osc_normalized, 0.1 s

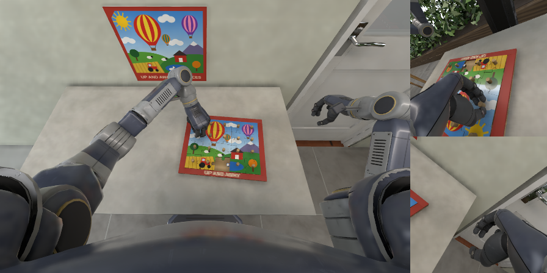R 442 -426 136, 0 0 -100, 100 0 0, 26, tips 15 27 124, 23 67 125, 6 67 125, -10 40 66, -21 39 60. L 435 36 32, -5 2 -100, 81 59 -3, 7, tips 14 -34 124, 24 -56 125, 6 -57 125, -10 -42 61, -22 -40 55. Base. Head 0 62. Camera 98 -1 636, 47 0 -88, 0 -100 0

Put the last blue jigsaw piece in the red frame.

[0.000, 0.000, 0.000, 0.000, 0.000, 0.000, 0.47, 0.000, 0.000, 0.000, 0.000, 0.000, 0.000, 0.000, 0.000, 0.000, 0.000, 0.000, 0.000, 0.000, 0.000, 0.000, 0.000, 0.000, 0.014, 0.000, 0.000, 0.000, 0.64, 0.000, 0.020, 0.000, 0.000, -0.030, 0.000, 0.000, -0.024, -0.001, 0.000, 0.000, 0.000, 0.000, 0.000, 0.000, 0.000, 0.000, 0.000, 0.000, 0.000]
